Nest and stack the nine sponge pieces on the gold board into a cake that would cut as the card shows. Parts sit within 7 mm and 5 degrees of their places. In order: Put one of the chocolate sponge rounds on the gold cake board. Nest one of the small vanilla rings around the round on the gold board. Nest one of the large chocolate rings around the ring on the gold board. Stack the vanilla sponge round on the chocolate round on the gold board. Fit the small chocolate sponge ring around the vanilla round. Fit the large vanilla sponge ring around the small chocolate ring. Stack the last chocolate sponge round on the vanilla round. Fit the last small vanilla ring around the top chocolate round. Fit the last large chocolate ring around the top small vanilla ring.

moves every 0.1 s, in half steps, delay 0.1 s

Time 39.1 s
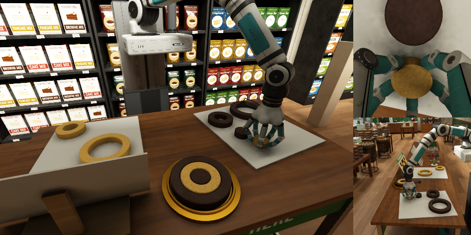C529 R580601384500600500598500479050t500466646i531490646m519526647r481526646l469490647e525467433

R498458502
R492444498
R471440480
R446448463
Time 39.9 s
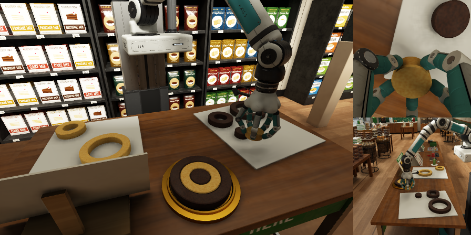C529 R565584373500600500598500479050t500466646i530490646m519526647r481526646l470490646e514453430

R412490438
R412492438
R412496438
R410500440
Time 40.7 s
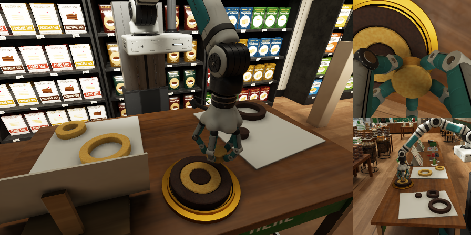C529 R526584346500600500598500479049t500466646i530490646m519526647r481526646l470490646e494454416

R460512474
R476512487
R489506494t500503499r504497499
hold
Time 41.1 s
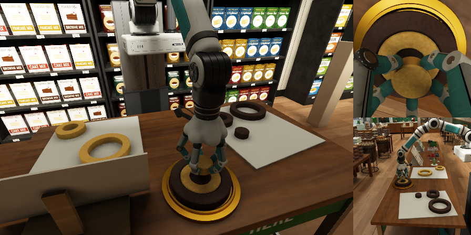C529 R517587339500600500598500479049t500466646i530490646m519526647r481526646l470490646e489458412

hold
hold
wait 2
R499498504
hold
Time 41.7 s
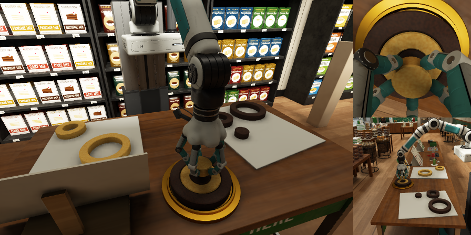C529 R517587339500600500598500479049t500466646i530490646m519526647r481526647l470490646e489459412

R498498502
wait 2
R498508502
R498518500
R498522500
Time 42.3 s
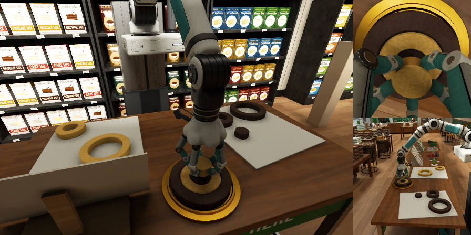C529 R517588339500600500598500479049t500466646i530490646m519526647r481526647l470490646e489459412

R498518500i497502499r503496498l504501499
R498512502
R498506502
R498502502
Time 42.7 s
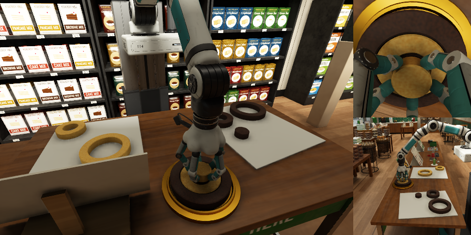C529 R517592339500600500598500479049t500466646i530490646m519526647r481526646l469490647e490462411

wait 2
Rt500501499i498501499m498498499r501498499l502501499
R498500502t500501500i499500500m500499500r500499500l501500500
Rt500499500i501500500m500501500r500501500l499500500
R498496502m501501500r500501500
R498492502t500499500i501500500m501501500r500501500l499500500
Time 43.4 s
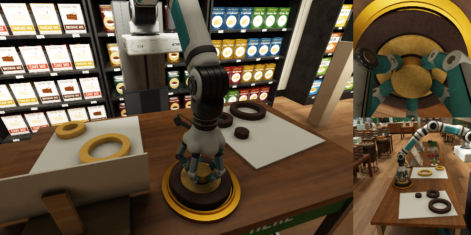C529 R517593339500600500598500479051t500465646i531490647m519526647r480527647l468489647e490463411

R498484502t500498500i501500500m501501500r499501500l499499500
R500468502t500495500i505498500m503504500r497504500l495498500
R500456508t500492500i509497500m506508500r495507500l491497500
R511458537t500490500i511496500m507510500r493509500l489497500
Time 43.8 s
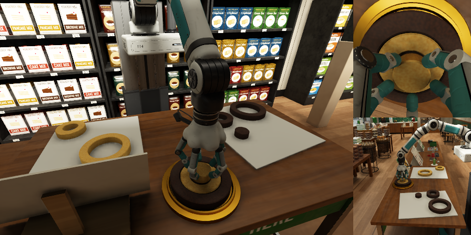C529 R517588339500600500598500479058t500461646i534489647m521529647r479530647l465488647e490460412

R524470568500502500500t500489500i512496500m507510500r493510500l488497500
R530480587t500489500i511496500m507510500r493510500l489497500
R533486594500502500500t500489500i511497500m507510500r493510500l489496500
R533492594502502500500t500489500i511497500m507510500r493509500l489496500
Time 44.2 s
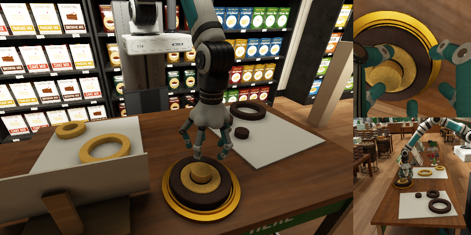C529 R523582354500600499597500478087t500448646i548484647m530541647r470541647l452484647e492448418

R533494594502502500500t500489500i511497500m507509500r493509500l489496500
R533496594t500489500i511496500m507509499r493509500l489497500
R533496594500502498500t500489500i511496499m507509499r493510499l489497499
R533498594500504498500t500489500i511496500m507510500r493510500l489496500
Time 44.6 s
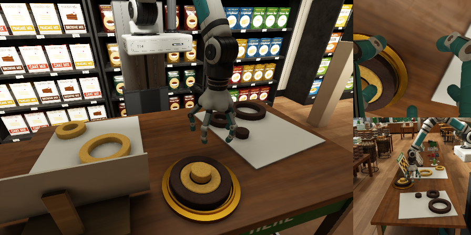C529 R531582375500600499597500476115t500433647i561480647m538552647r462552647l439480647e498439427

R533498594t500488500i512496500m507510500r493510500l489496500
R533500596502502500500t500489500i511496500m506509500r493509500l489496500
R531502595502502500500t500490501i511497500m506509500r493509500l489497500
R531504593t500492500
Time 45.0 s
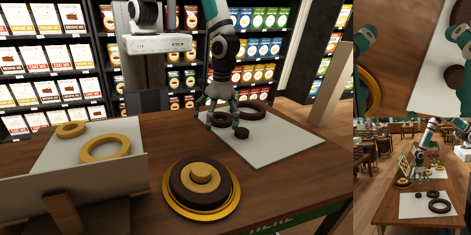C529 R539582396500600500596500474145t500419647i576475647m547564647r453564647l425475647e503433436

R533506594500502498500t500496500l495499500
R533508594500504498500t500500499m501501500
R531512592
R526514578502502500500
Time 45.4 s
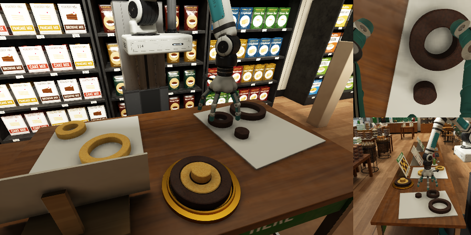C529 R546584416500600499596500472156t500414647i581474647m550569647r449569647l418474647e510430446

R519516561
R511516541
R506514523
R502508509
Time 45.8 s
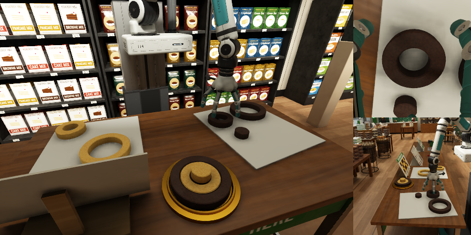C529 R551588428499600500596500471156t500414646i581474647m551570647r449569647l418474647e516432452

hold
hold
hold
R496520501t500505501i497501500m498498500r502498500l503500500
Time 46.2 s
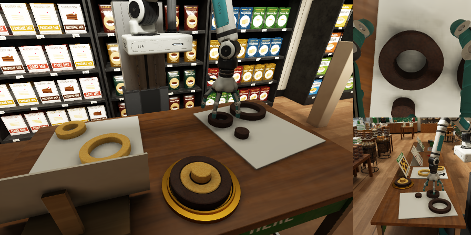C529 R551589429500600500596500471156t500414646i581474647m551570647r449569647l418474647e517432452

R496540501t500508501i494502500m496495500r504495500l506502500
R496546501t500511500i492502500m495493500r506493500l508503500
R498540500t500509500i491503500m494492500r506492500l509503500
R496528501t500506500i490503500m494491500r506491500l510503500
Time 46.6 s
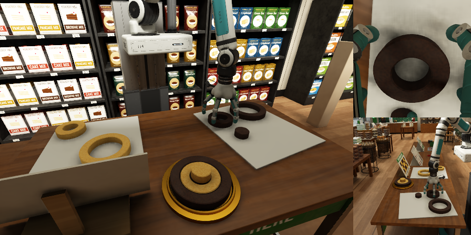C529 R551597429499600500596501471138t500424647i574476647m546563647r455563647l425476647e520438449

R496516501t500504500i490503500m494491500r506491500l510503500
R498506502t500505500i490503500m494491500r506491500l510503500
R498502502t500506500i497501500m498497500r502497500l508502500
R498500502t500507500i496501500m497497500r500501500l503501500
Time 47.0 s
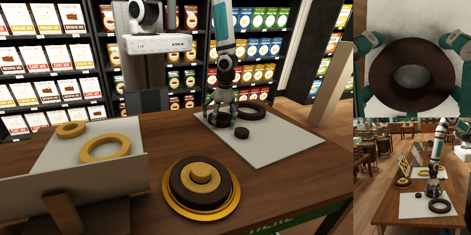C529 R551601429500600500596500471117t500431647i562480647m539553647r461553647l437480647e522442448

R498500502t500497500i499500500m499499500r501499500
Rt500498500i494502500m496495500r504494500l505502500
Rm496495500
Rt500504500i492503500m494492500r506492500l509503500
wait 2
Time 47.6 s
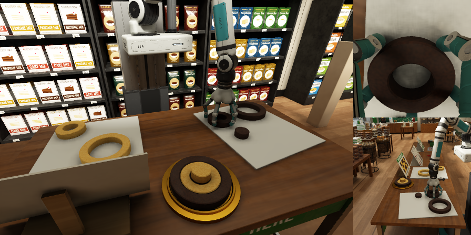C529 R551601429500600500596500471112t500434647i559480647m537550647r463551647l440480647e523442448

R496490499
R494478497
R492462486l506503499
R487452473i494503499m495495499
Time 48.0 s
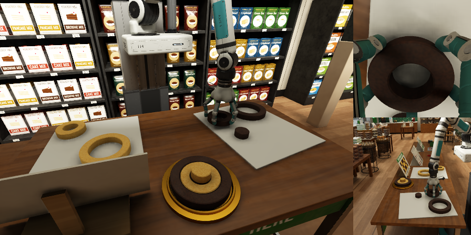C529 R550598428500600500596500471110t500435647i559480647m537549647r463550647l441480647e521440448

R479448449
R471448429
R466454414
R463462405l505503500
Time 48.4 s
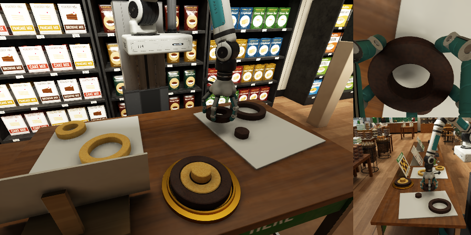C529 R546587415500600500596500471110t500434647i558480647m536549647r463550647l441480646e513433445

R462470403m496496500
R460476401
R458482400i496502500
R458484400r504496500l504503500
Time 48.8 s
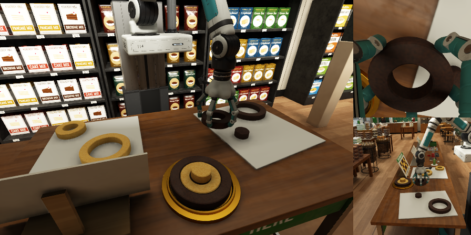C529 R537581393500600501596500471110t500434647i557480646m536549647r463550647l442480646e504432437

R460488401t500501500i497502500
R460490399m497497500l503502500
R460494399
R460496399
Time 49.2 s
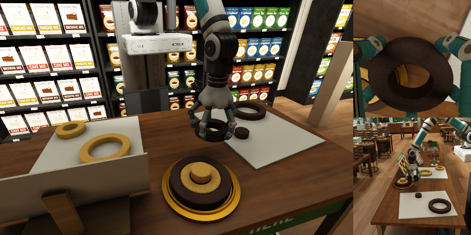C529 R529579370500600501596500471110t500434647i557480646m536549647r463550647l442480646e497437428

R460498401i498502500r503497500
R460502403
R465506416
R472508434
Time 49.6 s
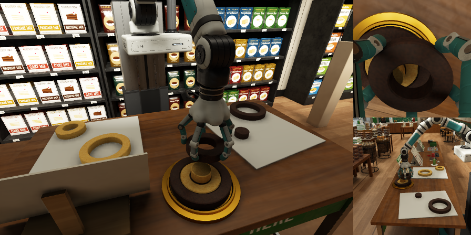C529 R520580348500600501596500471110t500434647i557481646m536549647r463550647l442480646e491447419

R480510455l503501500
R488512475
R494506491i497502500
hold
